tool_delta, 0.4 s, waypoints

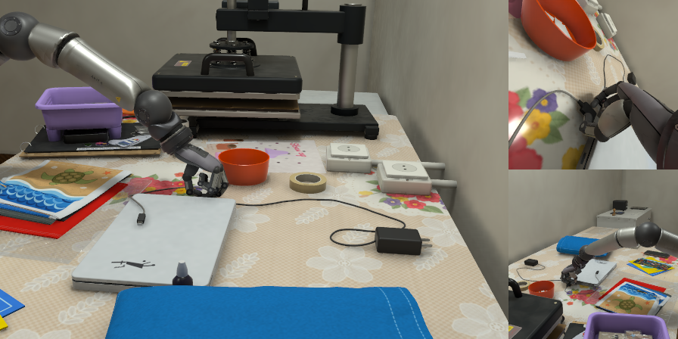R -85 423 957, 0 100 -8, 100 -1 -9, 8, tips 14 24 91, 15 51 93, 5 38 53, -9 36 46. Camera 430, 1 35 94, 100 -2 0

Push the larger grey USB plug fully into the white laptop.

R502499497500500500492t501513493i502487493m500500500r500500500
